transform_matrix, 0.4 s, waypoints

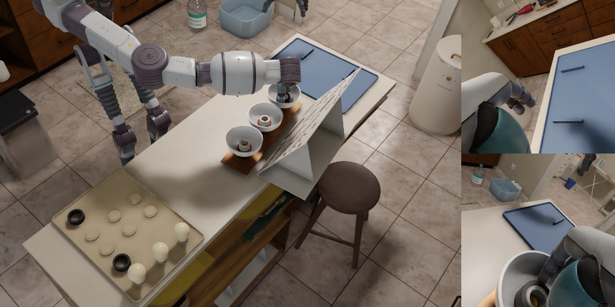R 689 355 90, -1 1 -100, -59 81 1, 32, tips 21 22 153, 21 94 155, 9 54 92. L 383 613 195, 0 0 -100, -70 -71 0, 119, tips 22 22 148, 30 -138 149, 6 -138 150. Camera 1557 -551 1267, -50 38 -78, 60 80 0
right matrix: -0.809 -0.588 -0.006 0.689 -0.588 0.809 0.013 0.355 -0.003 0.014 -1.000 0.090; gripper: 0.032; thumb: 0.021 0.022 0.153; index: 0.021 0.094 0.155; middle: 0.009 0.054 0.092
left matrix: 0.709 -0.705 0.001 0.383 -0.705 -0.709 0.001 0.613 0.000 -0.001 -1.000 0.195; gripper: 0.119; thumb: 0.022 0.022 0.148; index: 0.030 -0.138 0.149; middle: 0.006 -0.138 0.150

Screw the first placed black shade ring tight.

right matrix: -0.783 -0.622 -0.007 0.688 -0.622 0.783 -0.003 0.355 0.007 0.002 -1.000 0.090; gripper: 0.015; thumb: 0.022 0.027 0.153; index: 0.022 0.087 0.154; middle: 0.009 0.054 0.090
left matrix: 0.709 -0.705 0.002 0.382 -0.705 -0.709 0.000 0.613 0.002 -0.001 -1.000 0.195; thumb: 0.021 0.022 0.147
